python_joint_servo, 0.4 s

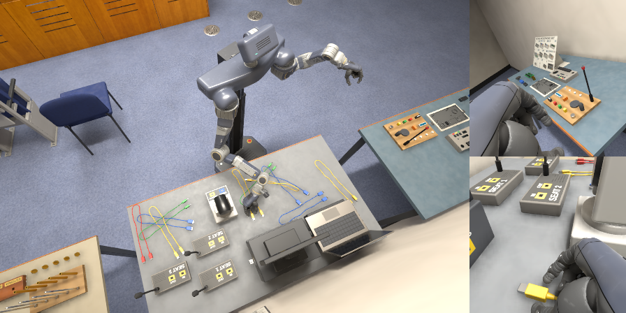R joints 54 27 -73 74 -26 -84 147, 515 -400 19, 57 -24 -79, -39 -92 0, 15, tips 15 25 124, 15 68 125, 6 43 74, -10 41 66, -21 39 59. L joints 90 68 -43 121 48 -93 53, 411 470 431, 47 3 -88, -61 -72 -34, 17, tips 15 -24 124, 15 -69 125, 6 -44 74, -10 -40 66, -21 -39 59. Torso joints 664. Base. Camera 671 -679 1477, -32 28 -90, 67 74 0
right.servo_j([0.935, 0.464, -1.279, 1.292, -0.447, -1.468, 2.561])
right.gripper.move(0.015)
right.move_thumb(0.015, 0.025, 0.124)
right.move_index(0.015, 0.068, 0.125)
right.move_middle(0.006, 0.043, 0.074)
right.move_ring(-0.010, 0.041, 0.066)
right.move_little(-0.021, 0.039, 0.059)
left.servo_j([1.579, 1.191, -0.751, 2.110, 0.842, -1.631, 0.917])
left.gripper.move(0.017)
left.move_thumb(0.015, -0.024, 0.124)
left.move_index(0.015, -0.069, 0.125)
left.move_middle(0.006, -0.044, 0.074)
left.move_ring(-0.010, -0.040, 0.066)
left.move_little(-0.021, -0.039, 0.059)
torso.move(0.664)
base.move(0.000, 0.000, 0.000)

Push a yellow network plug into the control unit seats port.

right.servo_j([0.918, 0.473, -1.269, 1.262, -0.439, -1.451, 2.573])
right.gripper.move(0.014)
right.move_thumb(0.015, 0.027, 0.124)
right.move_index(0.015, 0.066, 0.125)
right.move_middle(0.006, 0.043, 0.075)
right.move_ring(-0.010, 0.040, 0.066)
right.move_little(-0.022, 0.039, 0.060)
